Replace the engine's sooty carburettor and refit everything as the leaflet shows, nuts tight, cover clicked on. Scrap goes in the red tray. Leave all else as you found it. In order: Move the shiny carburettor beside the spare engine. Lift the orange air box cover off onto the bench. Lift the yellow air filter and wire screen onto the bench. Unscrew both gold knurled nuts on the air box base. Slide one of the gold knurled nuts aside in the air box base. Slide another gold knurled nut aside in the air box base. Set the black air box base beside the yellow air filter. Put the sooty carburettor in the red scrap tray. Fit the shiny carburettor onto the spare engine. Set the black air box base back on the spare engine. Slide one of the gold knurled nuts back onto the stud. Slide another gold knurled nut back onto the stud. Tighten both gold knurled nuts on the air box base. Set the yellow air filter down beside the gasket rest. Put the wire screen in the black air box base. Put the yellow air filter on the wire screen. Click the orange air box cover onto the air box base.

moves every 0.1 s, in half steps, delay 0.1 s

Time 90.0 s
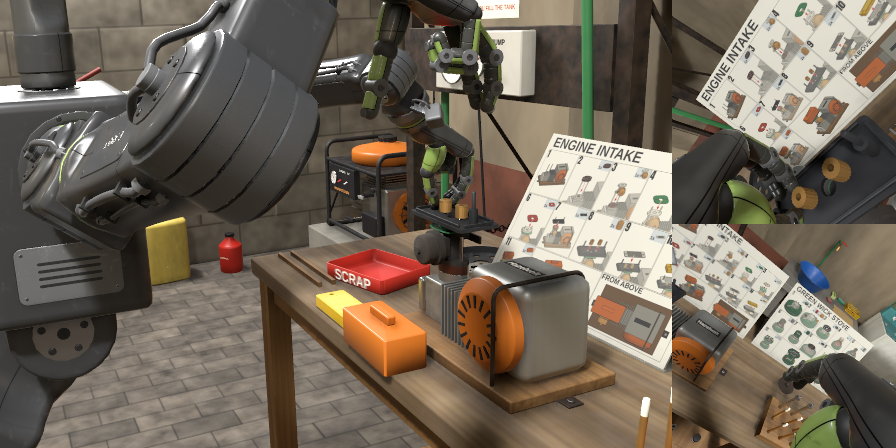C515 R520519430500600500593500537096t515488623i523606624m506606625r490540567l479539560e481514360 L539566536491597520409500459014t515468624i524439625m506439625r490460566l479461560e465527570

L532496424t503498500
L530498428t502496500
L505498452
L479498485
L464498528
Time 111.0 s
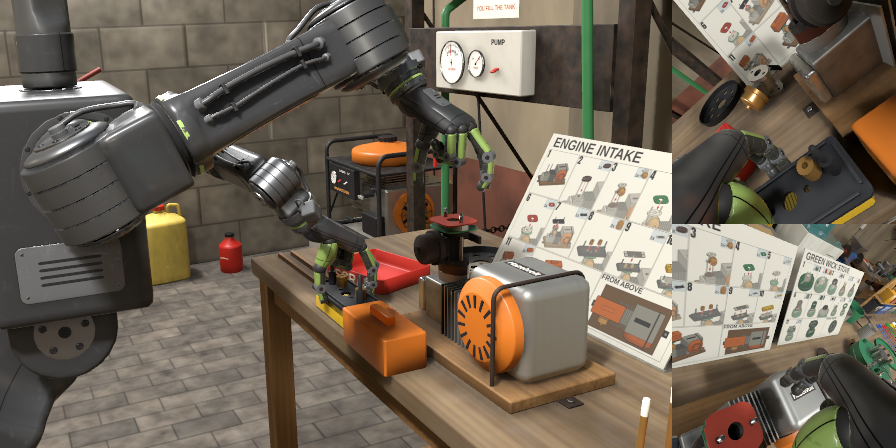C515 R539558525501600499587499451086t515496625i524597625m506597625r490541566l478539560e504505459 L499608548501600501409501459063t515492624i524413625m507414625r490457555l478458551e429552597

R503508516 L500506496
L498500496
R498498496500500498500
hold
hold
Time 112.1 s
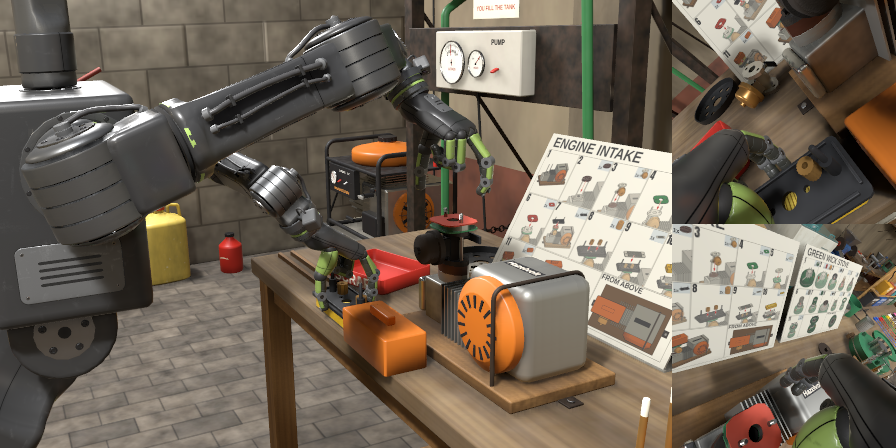C515 R540560528501600499585499448086t515496625i524597625m506597625r490541566l478539560e502511466 L499610548501600501409501459063t515492624i524413625m507414625r490457555l478458551e429554597

hold
L500498498
L500500498
hold
L498496498
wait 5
R498502496 Lt501487500m499507500
R500522496e506520500 Lt501494500i500503500m500503500
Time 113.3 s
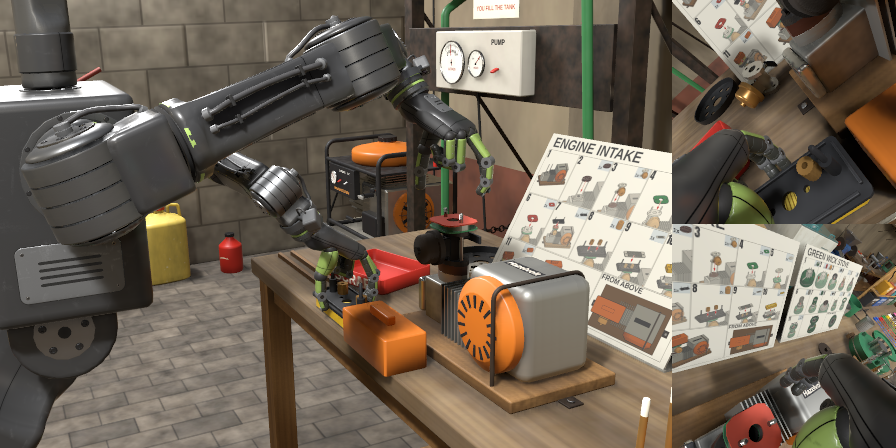C515 R540560528501600499585499448086t515496625i524597625m506597625r490541566l478539560e502511466 L499611548501600501409501459063t515492624i524413625m507414625r490457555l478458551e429554597

R500542496500498500500e514540499 Lt500501500i500499500m500499500
R500550496 Lt500502500i500497500m500497500
R500548496 L500492496t500504500i500495500m500496500
R500538496 L498478496t500512500i500489500m500489500r500502502l500501502
R498526498e504528502 L498460498t500519499i500486500m500483500r500501504l500501503
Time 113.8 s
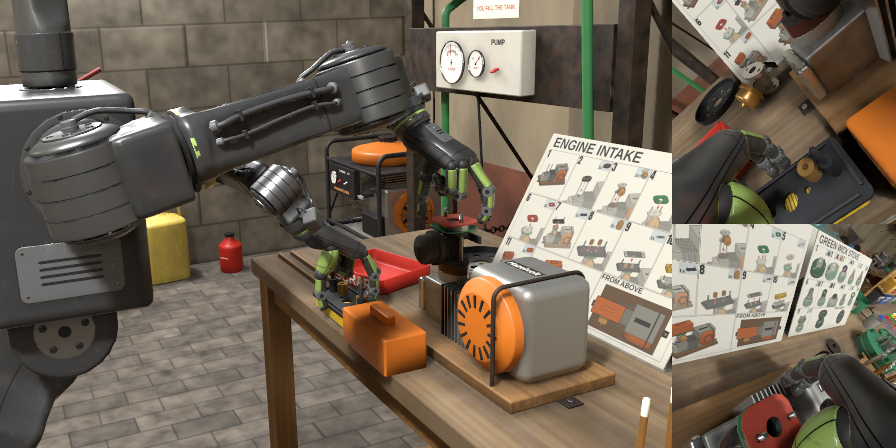C515 R540572528501600499586499448086t515496625i524597625m506597625r490541566l478539560e505518465 L499609548501600501409501459071t515496624i524409626m506410625r490457555l478458551e429553597

R496512498e502520502 L498442500t500515498r500502507l501502506
R498504496 L498434498t500507499i499493499r500501506l501501503
L500440498r500501503l501502504
L500454498r500500502l501501503
L498474498r500500502
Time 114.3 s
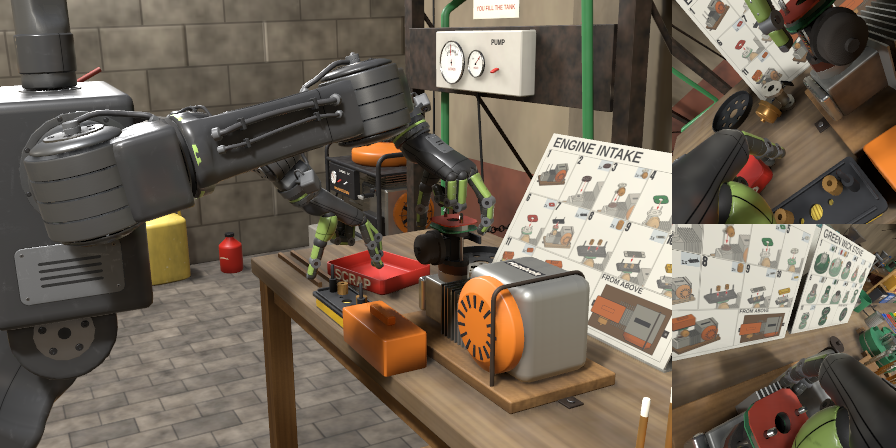C515 R540575528501600499586499448086t515496625i524597625m506597625r490541566l478539560e506522465 L499595548501600501409501459096t515512623i523395625m506394625r490459563l479461557e430548598

Lr500500502l500500502
Lr500500502
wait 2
L500498496
Rt500511500i500489500m500489500
Rt500504500i500498500m500498500l501500499
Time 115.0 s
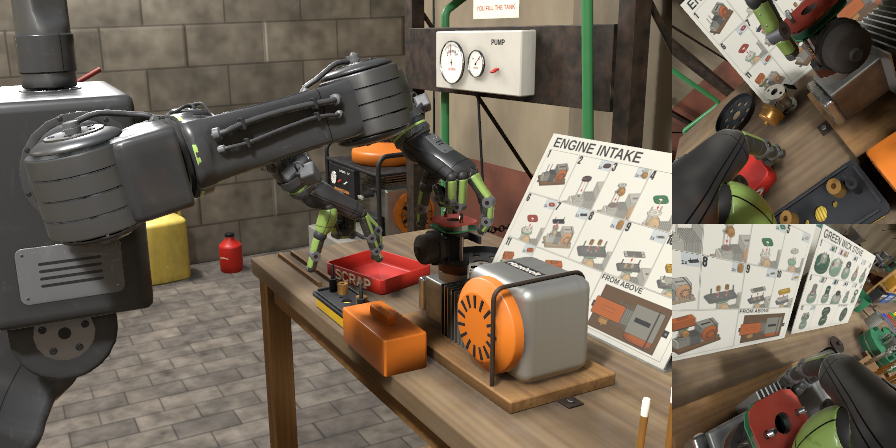C515 R540575528501600499586499448085t515497625i524597625m506597625r490541566l478539560e506522465 L499593548501600501409501459096t515512623i523396625m506394625r490459566l479461559e430546598

Rt500502500i500497500m500497500
Rt500503500i500496500m500496500
Rt500503500i500496500m500495500
Ri500496500m500495500
Rt500503500i499500500
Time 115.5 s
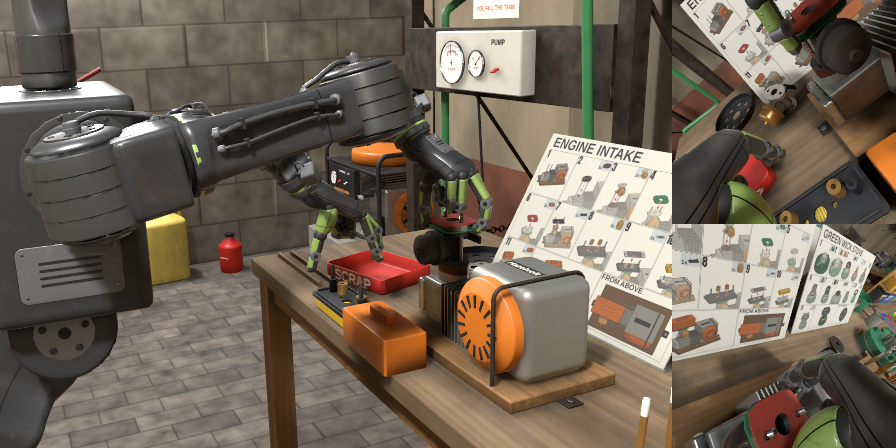C515 R540575528501600499586499448069t515505625i524589625m506588625r490541566l479539559e506522465 L499593548501600501409501459096t515512623i523396625m506394625r490459566l479461559e430546598

Rt500502500i499498500
R498496498t500503500r500500498l500501498
R498494498i500497500m500498500r500500497l500500498
R498490498m500497500r500500497l500500497
R498486496t500503500r500500497l500500498
R496486496r500501498l500501498
hold
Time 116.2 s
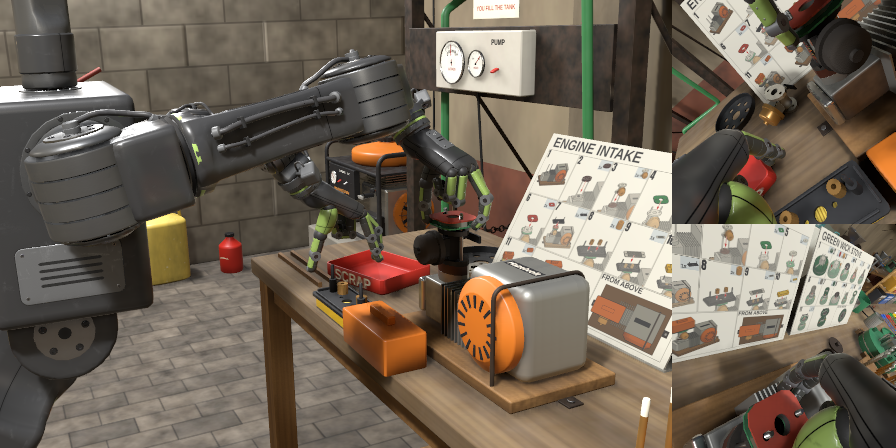C515 R540573528501600499586499448067t515505625i524588625m506587626r490540562l479539556e505521465 L499593548501600501409501459096t515512623i523396625m506394625r490459566l479461559e430546598

Rt499504500i500497500
Rt500503500i500497500m500498500
Rt500503500i500496500
Rt500503500m500498500
hold
hold
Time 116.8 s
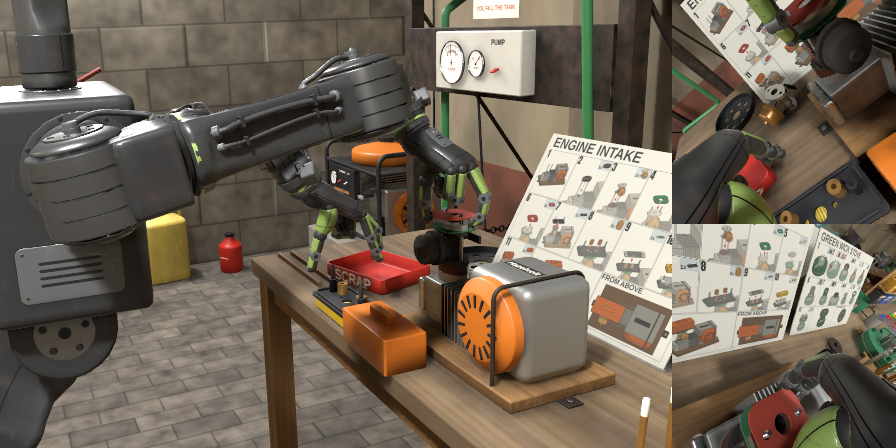C515 R540572528501600499586499448063t515507625i524586625m506584626r490541561l478540555e505521465 L499593548501600501409501459096t515512623i523396625m506394625r490459566l479461559e430546598

Rt500502500i499498500l501500501
Rt500501500r500500501
Rm501500500
Rr500499502l500499501
R498498496t500501500l500499501
R498504496
R498510496r500500501l500500501
R498510496
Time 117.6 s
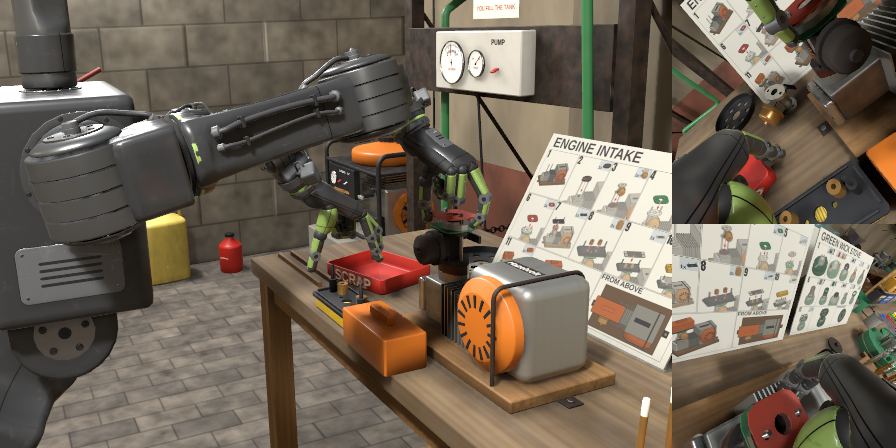C515 R540573528501600499586499448064t515507624i524587625m507584626r490540563l479539557e505521465 L499593548501600501409501459096t515512623i523396625m506394625r490459566l479461559e430546598

R498510496t500501500i500499500
Rm499500500
hold
hold
R500498496500500500500
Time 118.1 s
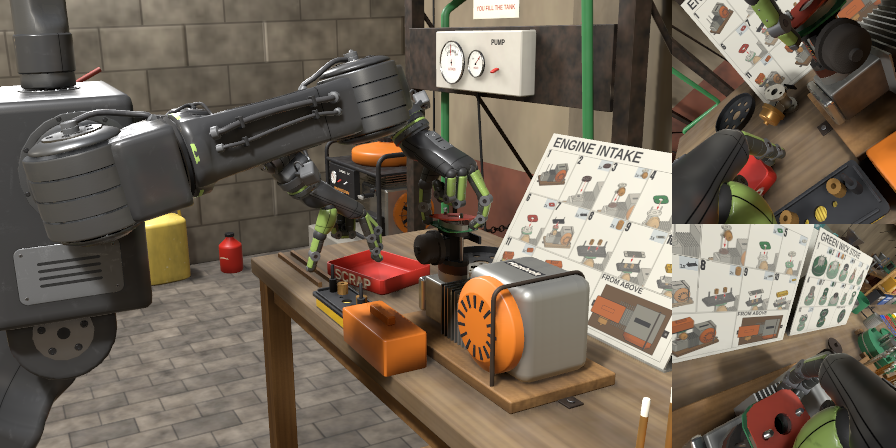C515 R540573528502600499586498448064t515506624i524586625m507584624r490540564l478539558e505521465 L499593548501600501409501459096t515512623i523396625m506394625r490459566l479461559e430546598

hold
hold
R498498496i500499500
R498498496500500500500
hold
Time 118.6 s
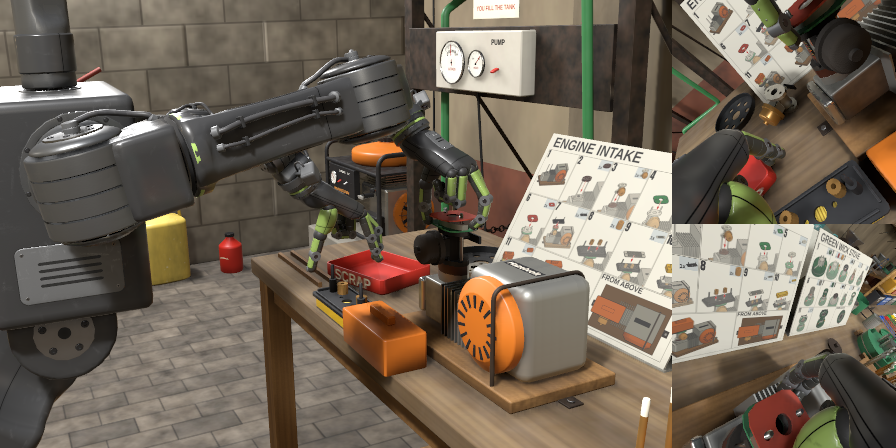C515 R540573528502600499586497448064t515506624i524586625m506584625r490540564l478539558e505521465 L499593548501600501409501459096t515512623i523396625m506394625r490459566l479461559e430546598

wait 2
Rt500501500
hold
Rt500499500i500501500m500501500
Rt500496500i500504500m500504500
Rt500494500i500507500m500507500
Rt500494500i500506500m500508500r500500501l500500501
Rt500498500r500500502
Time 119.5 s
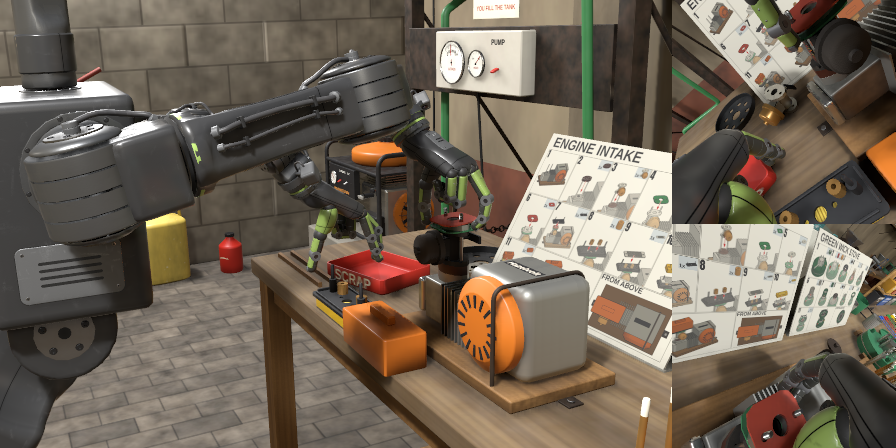C515 R540573528502600498586497448072t515502624i524590625m506588625r490540564l478539558e505521465 L499593548501600501409501459096t515512623i523396625m506394625r490459566l479461559e430546598

Rl500500501
R498498498l501500501
R498506498502500502500
R496512498
hold
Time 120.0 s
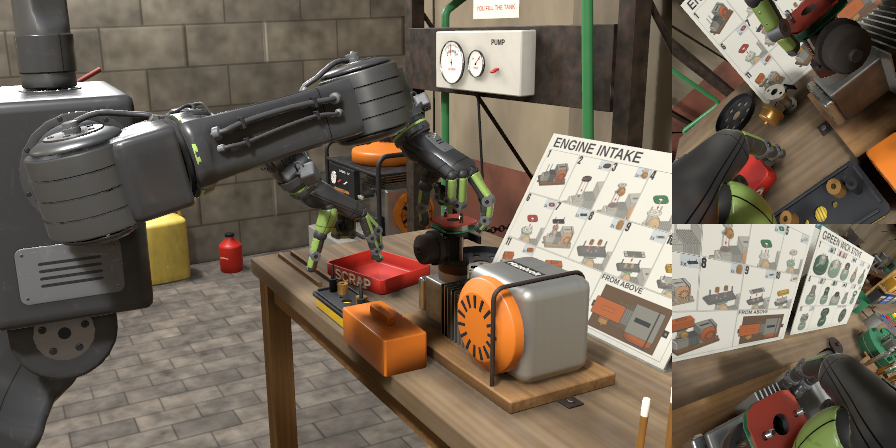C515 R540575528501600499586498448078t515500624i524593625m506593625r490540566l479539559e506522465 L499593548501600501409501459096t515512623i523396625m506394625r490459566l479461559e430546598

hold
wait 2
Rt500501500i500498500m500498501
Rt500505500i500495500m500495501
Ri500495500
Rt500505500i500495500m500496500
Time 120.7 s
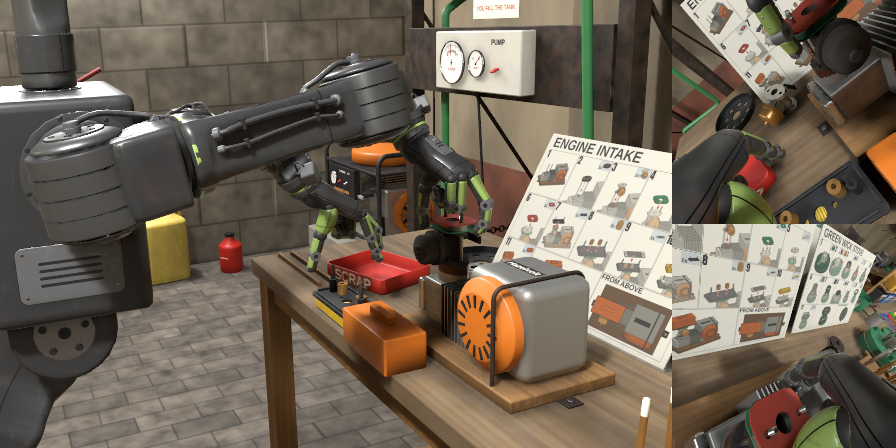C515 R540575528501600499586499448072t515503624i524590625m506590626r490540566l479539559e506522465 L499593548501600501409501459096t515512623i523396625m506394625r490459566l479461559e430546598

Rt500502500i500499500m500500499
Rt500503500i499498500m500499499r500500498l500500498
Rt500505500i499497500m500497499r500500497
Rm500497500l500500497
R498494496i500496500r500500497
R498490496t499504500l500501498
R498484496r500501498
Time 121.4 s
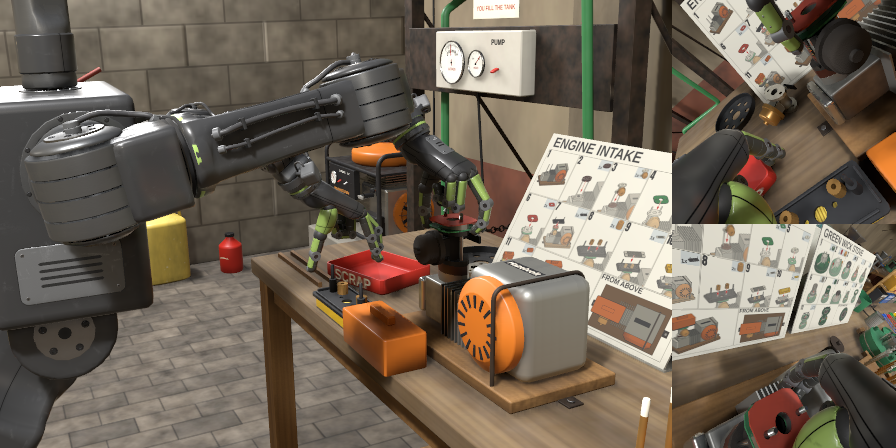C515 R540575528501600499586499448067t516505624i524588625m506587625r490540562l479539556e506522465 L499593548501600501409501459096t515512623i523396625m506394625r490459566l479461559e430546598

R498486498
hold
hold
R498496496
R498486496t500508500i499495500m500496500r500500499l500500499
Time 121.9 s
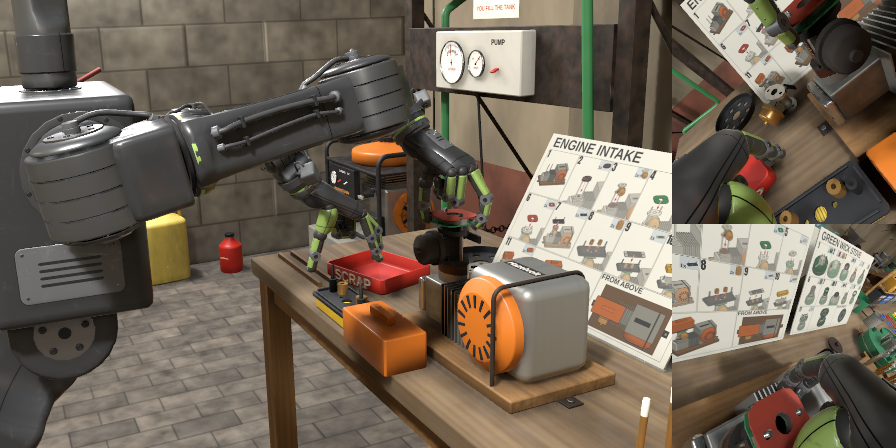C515 R540573528501600499586499448067t515505624i524588625m506587625r490541561l479540555e505521465 L499593548501600501409501459096t515512623i523396625m506394625r490459566l479461559e430546598

R498472496t500510500i499494500m500495500r499501497l500501498
R498466496t500511500i499493500m500494500
R498466496t500511500i499492500r500501497l500501498 L498494498
R500464494l500501498 L500474496
R503466486i499493500r500501498 L504448494
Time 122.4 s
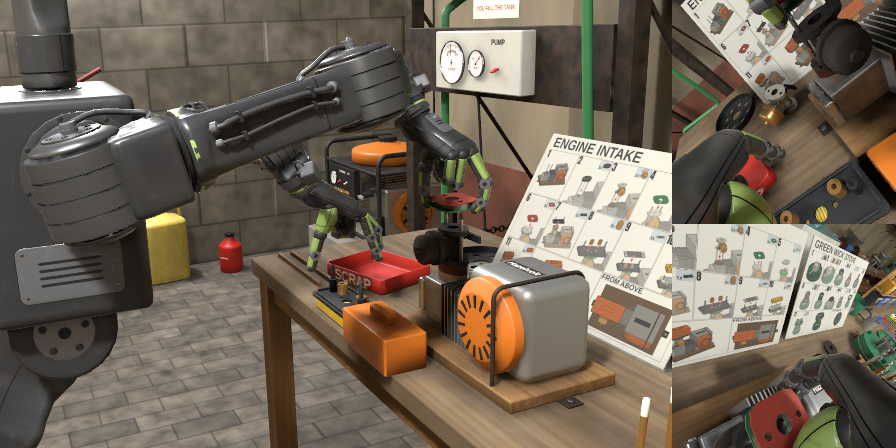C515 R540566528501600499586499448066t515506624i524587625m506586625r490542558l478541553e505518465 L499592548501600501409501459096t515512623i523396625m506394625r490459566l479461559e430546598

R510474467 L515426489502500500500
R517482445e519478451 L525414481506500500500
R524484425502500502500e524472431 L540414468508502502500
R529482410 L554420459510502503500
R532482404 L567436452512502503500
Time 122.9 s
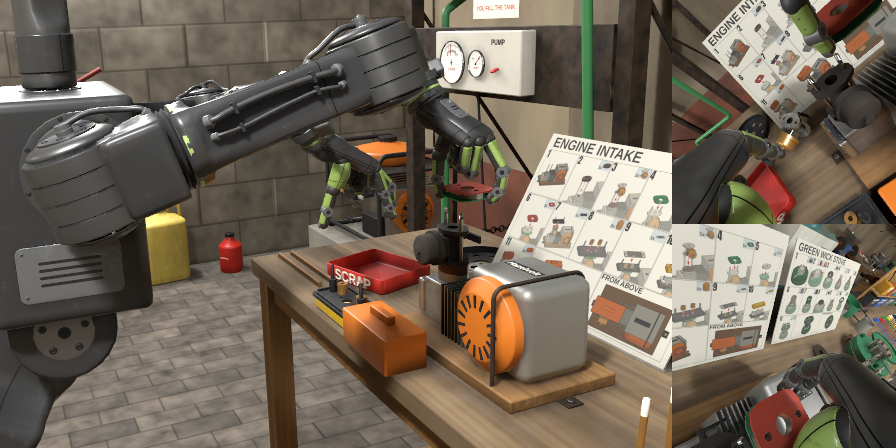C515 R545560515501600500586499448066t515506624i524587625m506586625r490543556l478542551e509512454 L506572543500600504408502460096t515512623i523396625m506394625r490459566l479461559e439537594

R532484404e515478417 L575452448514502503500e580460433
R532482406e505472418 L579464445514502501500e577462424
R530482406500502500500e503480418 L581476445514502501500
R530484404 L577488446514502501500
R532484406 L571496452512502501500
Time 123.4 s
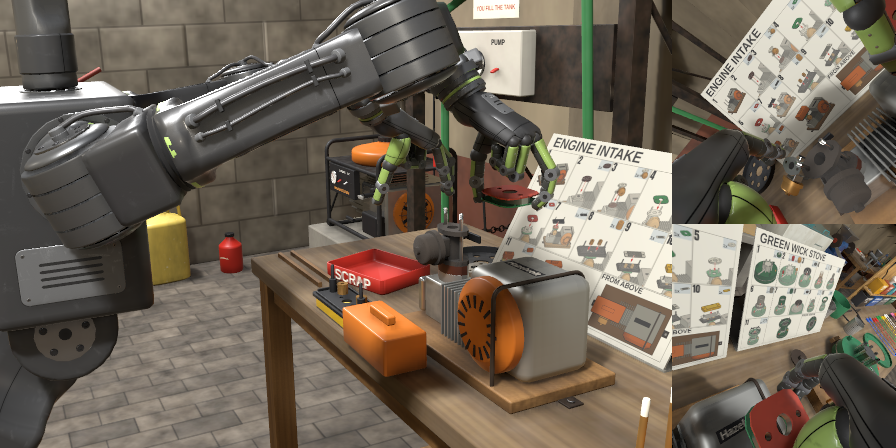C515 R554556489501600500585500448066t515506624i524587625m506586625r490543556l478542551e513506429 L528562529497599516408503462096t515512623i523396625m506394625r490459566l479461559e460527575

R529486412500500502500 L552504463510502501500
R525486421 L533508478506500498500
R518490439 L515506491
R510492459
R505494480
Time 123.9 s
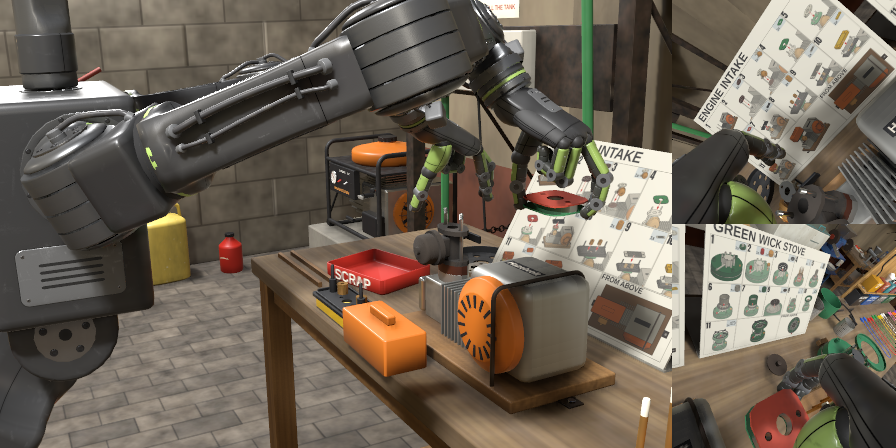C515 R562554467500600501585501448066t515506624i524587625m506586625r490543556l478542551e511506410 L539563522496597522407504463096t515512623i523396625m506394625r490459566l479461559e469526561

R500496494
Rt501512500m501495499
hold
hold
hold
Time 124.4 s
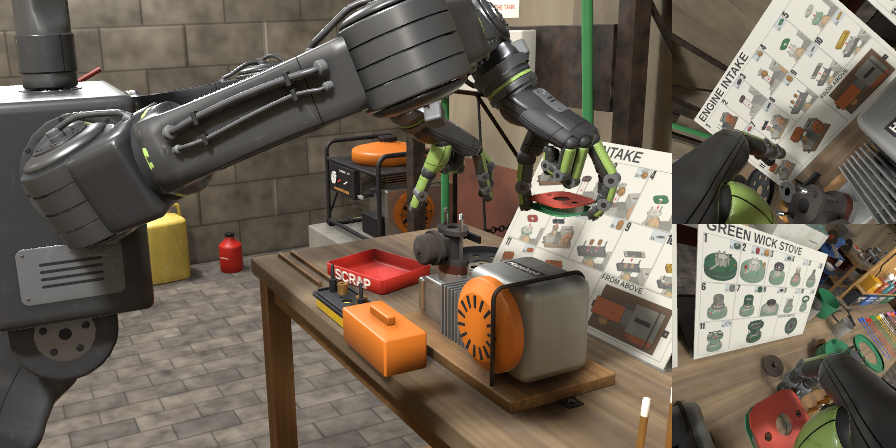C515 R563554466500600500585500448066t515506624i524587625m506586625r490543556l478542551e511506407 L539563522496597522407505463096t515512623i523396625m506394625r490459566l479461559e469526561

R496496504
R496496506 L494498504
R496496506
hold
hold
hold
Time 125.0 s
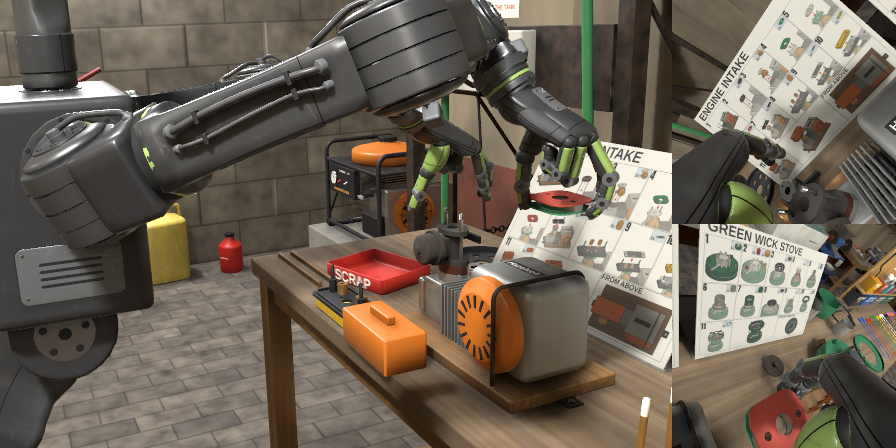C515 R562553466500600500585500448066t515506624i524587625m506586625r490543556l478542551e511506408 L538563522496597522407505463096t515512623i523396625m506394625r490459566l479461559e469526562

L498514502
L498534504502502500500
L496546504
L496548504500500500500
L498542502
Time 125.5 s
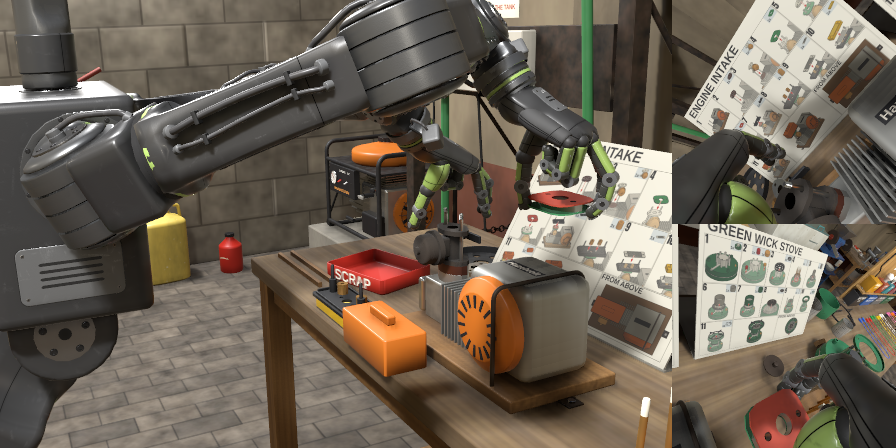C515 R562553466500600500585500448066t515506624i524587625m506586625r490543556l478542551e511506408 L539571523496597523407505463096t515512623i523396625m506394625r490459566l479461559e469529562

L498532502e502514498
L496524500e500508500
L496518500
L496510502
Rt502512500 L498500502
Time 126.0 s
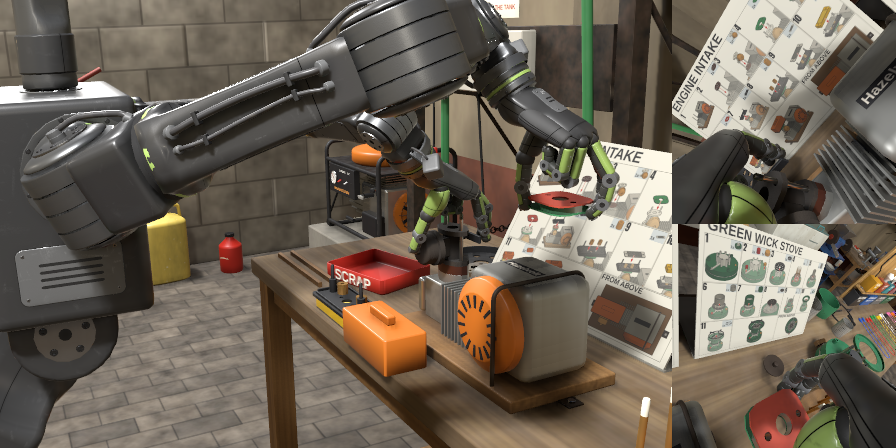C515 R562553466500600500585500448066t515506624i524587625m506586625r490543556l478542551e511506408 L539579523496597523407505463096t515512623i523396625m506394625r490459566l479461559e469534563

hold
hold
Lt500490502i500505501m500504500
Li500505501
Li501499500m500505500
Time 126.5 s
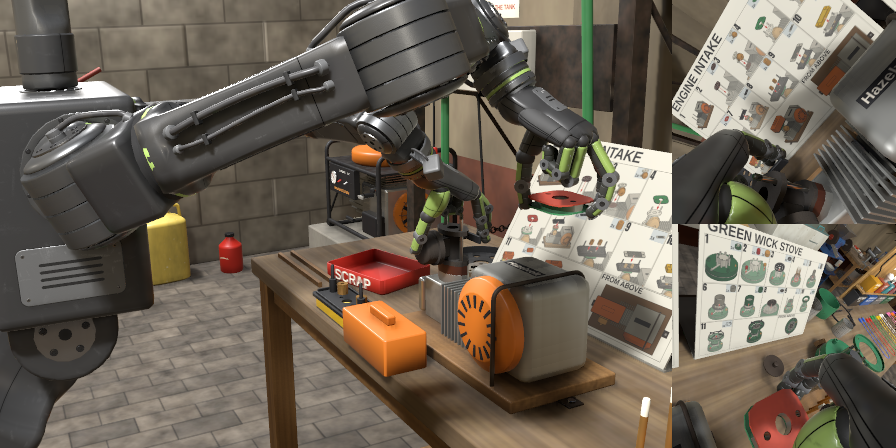C515 R562553466500600500585500448066t516506624i524587625m506586625r490543556l478542551e511506408 L539579523496597523407505463095t515507624i523398626m506396625r490459566l479461559e469534563

Lt501500500m500505500
Lt500501500m500505500
Lm500505500
Lt500494501i500502501m500503500
Lt501477502i499510503m500510500r500500498l500500498
Lt502461499i499518503m500518499r500500497l501500497
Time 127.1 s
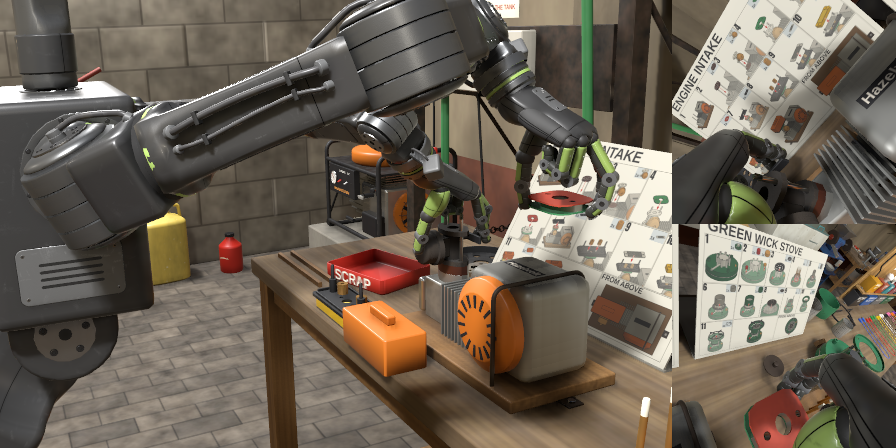C515 R562553466500600500585500448066t516506624i524587625m506586625r490543556l478542551e511506408 L539579523496597523407505463090t515505625i524397625m506402625r490459566l479461559e469534563

Rt499512500 Lt502457497i499520503m500521498
L498496502m500522498r500500497l501499497
L498480502i499519503m499523498r500500497
L496462502m499522498l500500498
L496452500r500500497l500500498
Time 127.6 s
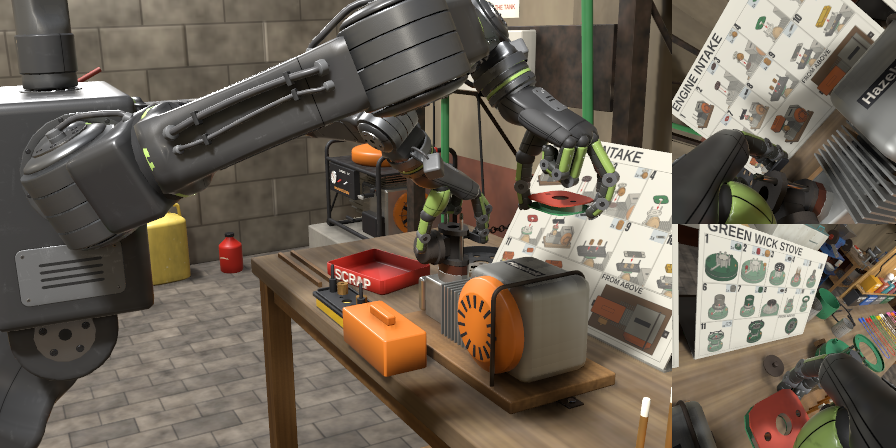C515 R562553466500600500585500448066t515506624i524587625m506586625r490543556l478542551e511506408 L539578523496597523407504463084t516501625i524401626m507403625r490459561l479460555e469533563

L498450500
L498450500t500459496r500499497l500499498
L496452502
L496452502
L498452502r499499498l500499499
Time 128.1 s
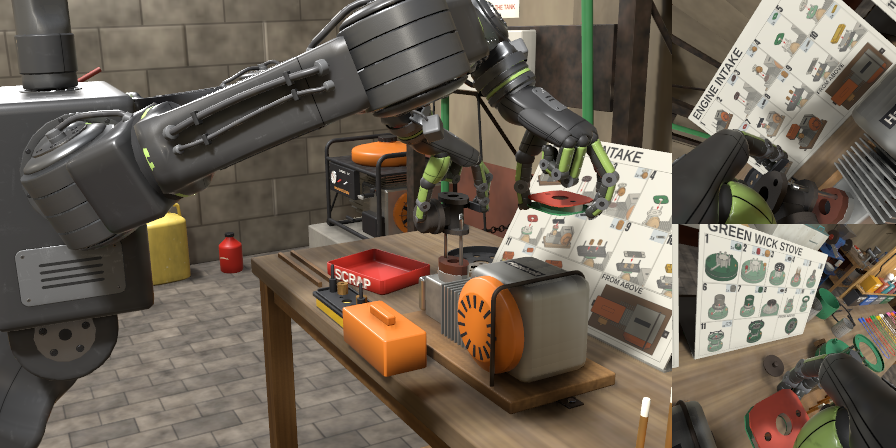C515 R562553466500600500585500448066t515506624i524587625m506586625r490543556l478542551e511506408 L539566523496597523407505463084t515501625i524401626m506403625r490459558l479460552e469528562

L498456504e498474496
L495462510e494476504
L488476527500504500500
Rt502512500 L479488549500510500500
L472498572500512500500
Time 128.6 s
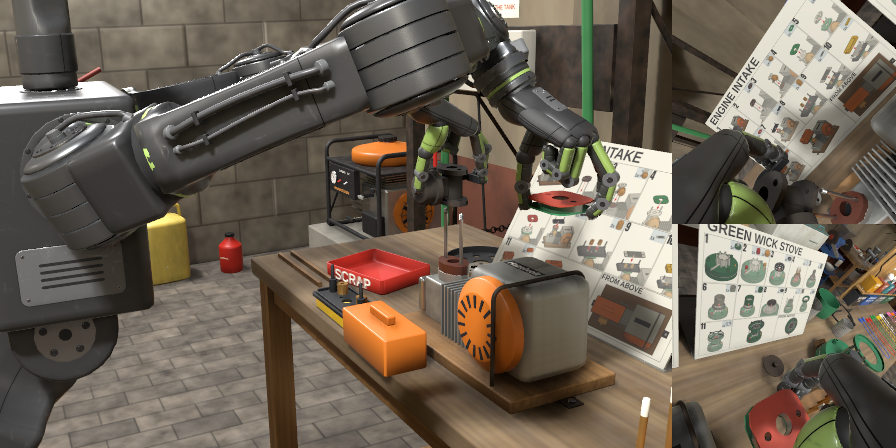C515 R562553466500600500585500448066t515506624i524587625m506586625r490543556l478542551e511506408 L538556525496597523407505465084t515501625i524401626m506403625r490458556l478459551e467522564

L467504588500514500500
L464508596500518500500
L464514598500518500500e427516578
L464518596500518502500
L464522594500518502500
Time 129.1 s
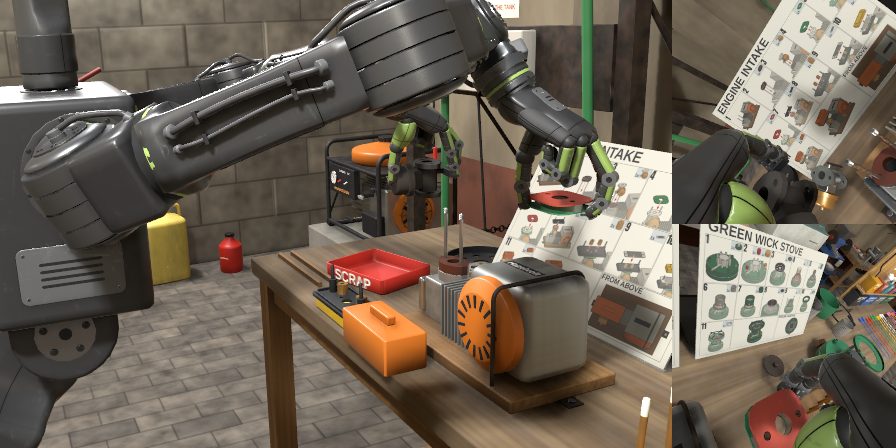C515 R562553467500600500585500448066t516506624i524587625m506586625r490543556l478542551e511506408 L530558549500597523402505479084t515501625i524401626m506403625r490458556l478459551e451526585

L466528594500516500500
Rt499512500 L467534592500516500500
L467542588500516500500
L469550584500514500500e430522530
L471560576500514500500
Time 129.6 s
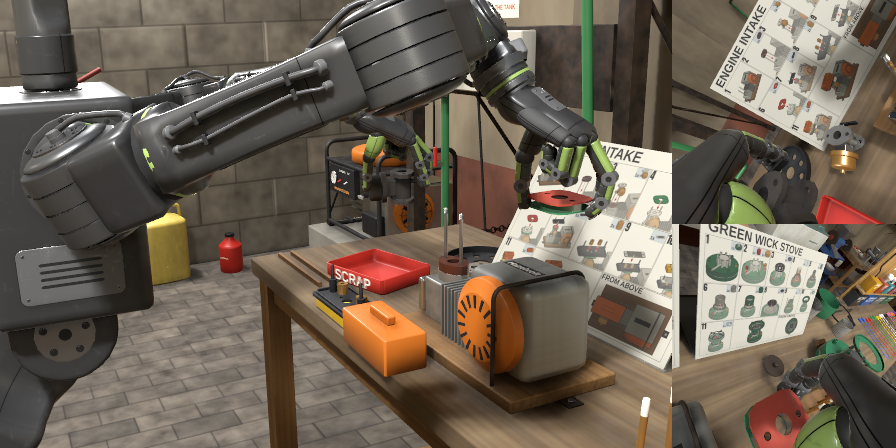C515 R562553467500600500585500448066t515506624i524587625m506586625r490543556l478542551e511506408 L521568575504597523400505495084t514501625i524401626m506403625r490458556l478459551e429534599

L474568567500512500500
L479576549500508500500t502458496i499517502r500499500
L486576533500506500500
L491562516
L496544504502502500500
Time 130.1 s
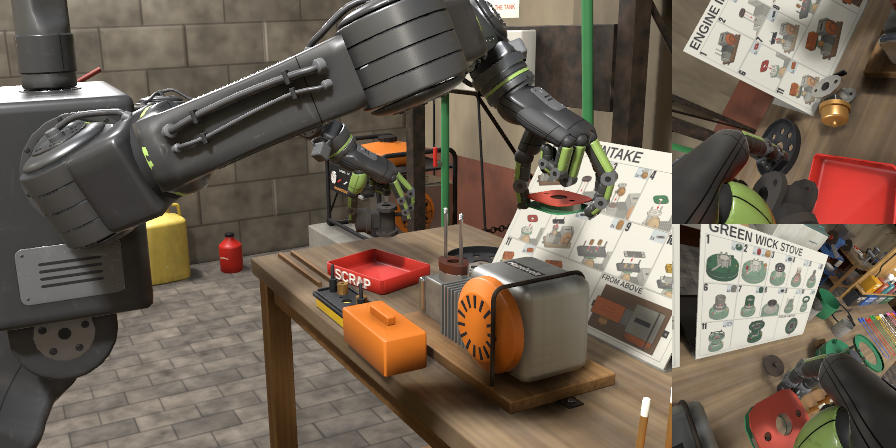C515 R562553467500600500585500448066t515506624i524587625m506586625r490543556l478542551e511506408 L515588591506597522400505505084t515501625i524401626m506403625r490457556l478459551e415541603

L498522500
L498504498
Rt502512500
hold
hold
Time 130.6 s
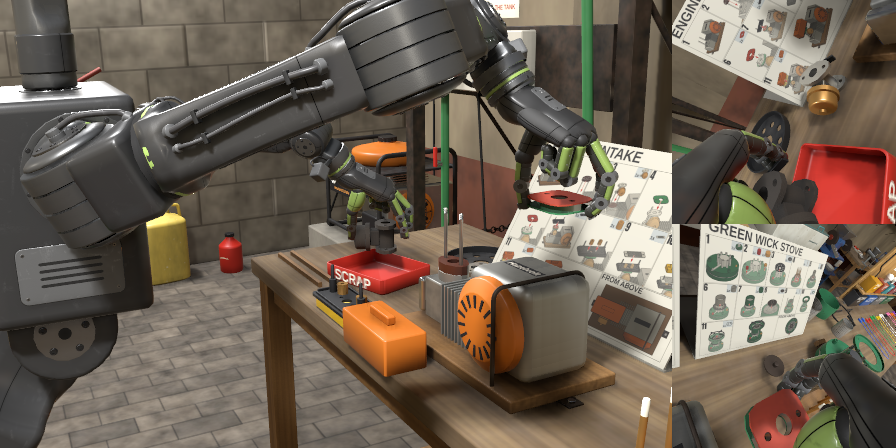C515 R562553467500600500585500448066t515506624i524587625m506586625r490543556l478542551e511506408 L515594592506597523400505506084t515501625i523401626m506403625r490457556l478459551e415544603

hold
L500496496
L500494494
hold
L500496496
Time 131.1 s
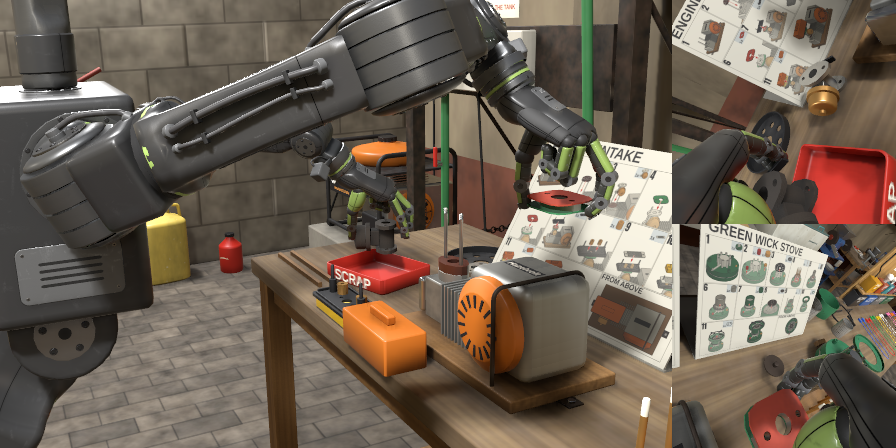C515 R562553467500600500585500448066t516506625i524587625m506586625r490543556l478542551e511506408 L515594592506597522400505506084t515501625i523401626m506403625r490457556l478459551e415544603

hold
Rt499512500
L498506500
L496524502500498500500
L496538502
L498540502e502510498
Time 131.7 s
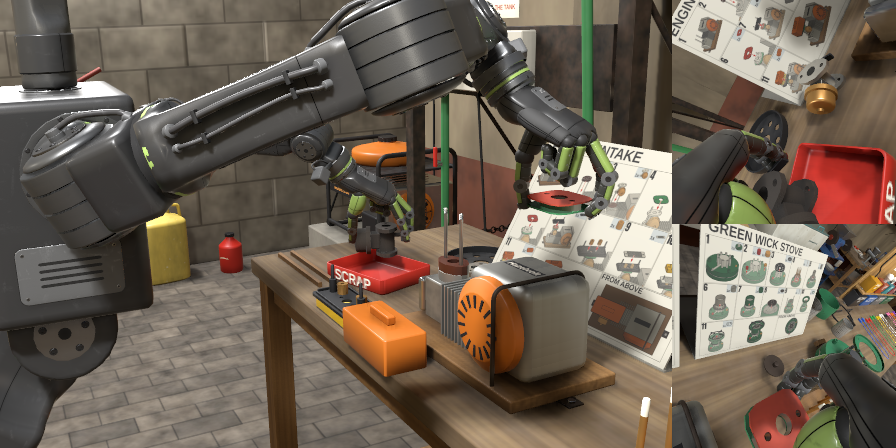C515 R562553467500600500585500448066t515506624i524587625m506586625r490543556l478542551e511506408 L515597592506597522400505505084t515501625i523401626m506403625r490457556l478459551e415545603

L498532500
L498522498
L498516496
L498510498
L498504498
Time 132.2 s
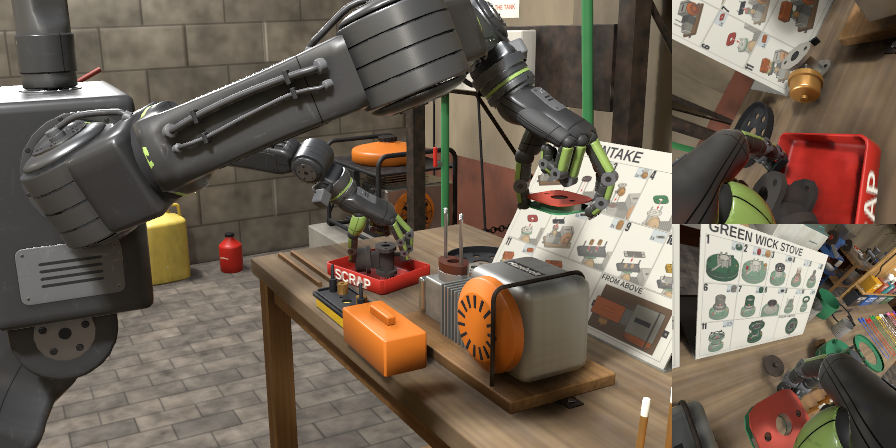C515 R562553467500600500585500448066t515506624i524587625m506586625r490543556l478542551e511506408 L515606593506597522400505504084t515501625i523401626m506403625r490457556l478459551e416547603

Rt502512500
hold
hold
L498502500t501479501i500508502m500511500
L498500500t501500500i500501500m500501500
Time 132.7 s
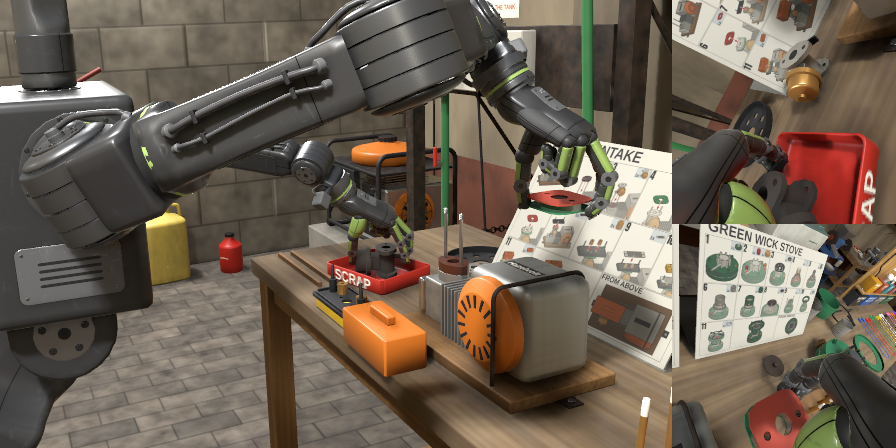C515 R562553467500600500585500448066t516506625i524587625m506586625r490543556l478542551e511506408 L515606593506597523400505505084t514501625i524401626m506403625r490457556l478459551e416548602

Lt500502500i500498500m500498500
L498496500t500503500i500497499m500496500
L498482498t500506499i500496499m500491500r500501502l500501502
L498464498t500508498i500497499r500502504l500501504
L498452500t501506498m500496500r500501503l500501503
Rt499512499 L500452498r500501506l501502503
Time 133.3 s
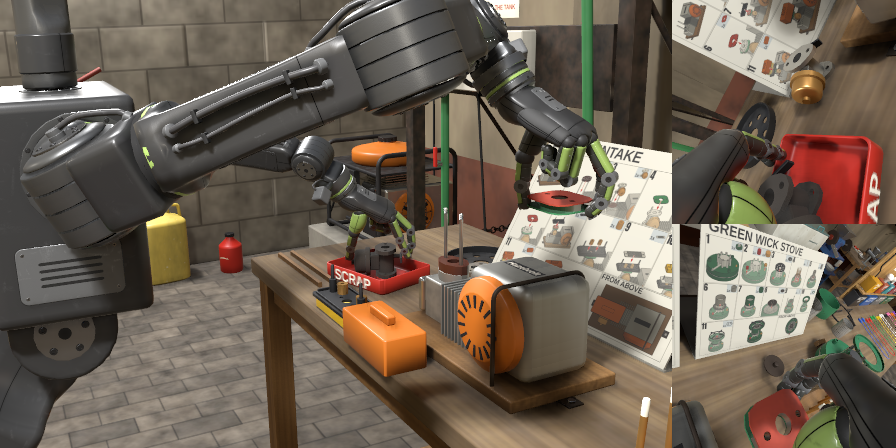C515 R562553467500600500585500448066t516506625i524587625m506586625r490543556l478542551e511506408 L515603593506597522400505504096t514509624i524397625m506394625r490458558l478459553e415547603

L511464489500506500500l501502503
L525478475500514500500r500501505l501501503
L542486464500520500500r500500502
L555488453500526500500r500500502l500500502
L563488446500532500500e565496478
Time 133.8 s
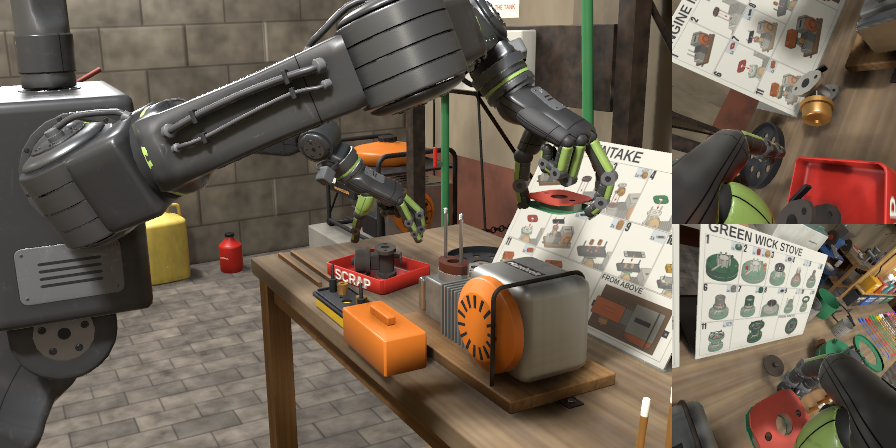C515 R562553467500600500585500448066t515506624i524587625m506586625r490543556l478542551e511506408 L520595588508597522401505514096t515512623i524395624m506394625r490460565l479461558e420545602

Rt501512500 L568488440500536500500l500500501e570496472
L570488440500536498500e572500466
L570490440500534498500
L563490444502532500500
L557490449502530500500
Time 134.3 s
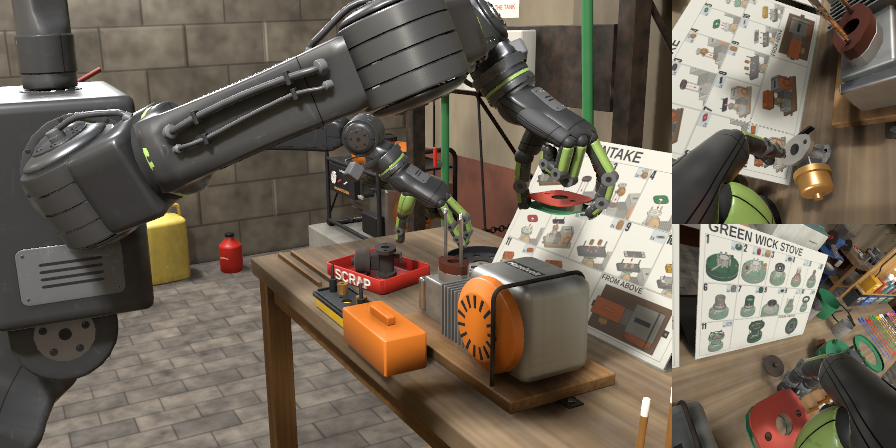C515 R562553467500600500585500448066t515506624i524587625m506586625r490543556l478542551e511506408 L540593573514597518411505545096t515512623i524395624m506394625r490460566l478461559e439544594

L544494463500524498500
L530498474500516498500
L513498487500508500500
hold
hold
